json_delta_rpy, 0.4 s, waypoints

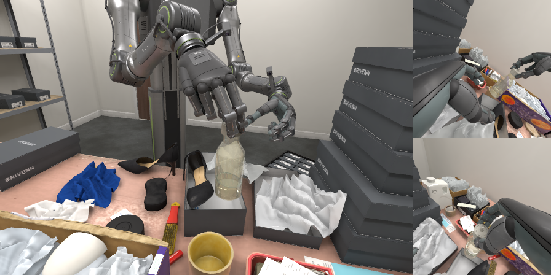R 850 -289 300, 22 28 -93, 92 -38 11, 32, tips 17 32 147, 28 81 149, 7 82 148, -12 51 67, -26 50 61. L 777 -116 234, 0 -91 -42, -100 1 -2, 85, tips 17 -4 148, 28 -107 149, 8 -107 149, -12 -48 79, -25 -46 71. Camera 1150 -556 449, -75 52 -41, 55 83 4

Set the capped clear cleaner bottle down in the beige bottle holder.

{"right": {"position": {"x": 50.5, "y": -65.8, "z": -8.1}, "rotation": {"roll": 0.0, "pitch": -0.4, "yaw": -0.3}, "grip": 0.15, "thumb": {"thumb_x": 4.6, "thumb_y": 38.5, "thumb_z": -15.7}, "index": {"index_x": -2.3, "index_y": -21.3, "index_z": -6.8}, "middle": {"middle_x": -0.5, "middle_y": -19.4, "middle_z": -7.8}, "ring": {"ring_x": -0.2, "ring_y": 0.3, "ring_z": -0.3}, "little": {"little_x": 0.5, "little_y": 0.0, "little_z": 0.1}}, "left": {"position": {"x": 0.0, "y": -0.1, "z": 0.2}, "rotation": {"roll": 0.0, "pitch": 0.0, "yaw": -0.1}, "thumb": {"thumb_x": 0.1, "thumb_y": 0.0, "thumb_z": 0.0}, "index": {"index_x": 0.0, "index_y": -0.2, "index_z": 0.0}, "middle": {"middle_x": 0.0, "middle_y": 0.2, "middle_z": 0.0}, "ring": {"ring_x": 0.0, "ring_y": -0.2, "ring_z": 0.2}, "little": {"little_x": 0.3, "little_y": 0.0, "little_z": 0.1}}}
